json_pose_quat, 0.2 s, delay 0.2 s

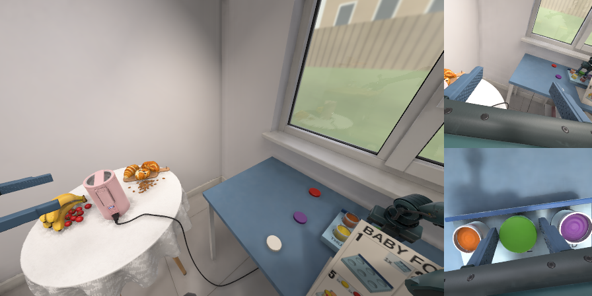R 318 -657 823, 14 -23 -96, -86 -50 0, 67. L 418 322 1135, 62 -76 -19, -78 -63 -1, 110. Base. Camera 118 -17 1387, 84 -16 -52, -18 -98 0
{"right": {"position": [0.318, -0.657, 0.823], "rotation": [0.066, 0.859, -0.493, 0.118], "gripper": 0.067}, "left": {"position": [0.418, 0.322, 1.135], "rotation": [0.271, 0.694, -0.335, 0.577], "gripper": 0.110}, "base": [0.000, 0.000, 0.000]}

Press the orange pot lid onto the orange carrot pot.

{"right": {"position": [0.318, -0.656, 0.834], "rotation": [0.065, 0.859, -0.493, 0.120]}, "left": {"position": [0.417, 0.322, 1.135]}}
